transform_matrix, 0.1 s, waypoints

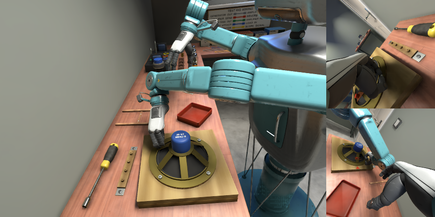R 459 -136 1063, 0 0 -100, 83 56 0, 81, tips 15 -1 124, 21 94 126, 4 95 126. L 577 72 877, -12 14 -98, -24 -96 -11, 0, tips 18 -36 106, 19 -57 107, 7 -44 70. Base. Camera 575 529 1310, -3 -85 -53, -99 10 -10
right matrix: -0.559 0.829 0.000 0.459 0.829 0.559 -0.002 -0.136 -0.002 -0.001 -1.000 1.063; gripper: 0.081; thumb: 0.015 -0.001 0.124; index: 0.021 0.094 0.126; middle: 0.004 0.095 0.126
left matrix: 0.963 -0.244 -0.117 0.577 -0.227 -0.964 0.139 0.072 -0.147 -0.107 -0.983 0.877; gripper: 0.000; thumb: 0.018 -0.036 0.106; index: 0.019 -0.057 0.107; middle: 0.007 -0.044 0.070
base: 0.000 0.000 0.000

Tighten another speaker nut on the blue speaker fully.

right matrix: -0.559 0.829 0.000 0.459 0.829 0.559 0.002 -0.135 0.001 0.001 -1.000 1.063; thumb: 0.015 -0.002 0.124; index: 0.021 0.095 0.126; middle: 0.004 0.096 0.125
left matrix: 0.923 -0.381 -0.047 0.576 -0.379 -0.924 0.058 0.071 -0.065 -0.036 -0.997 0.876; thumb: 0.019 -0.039 0.105; index: 0.019 -0.053 0.106
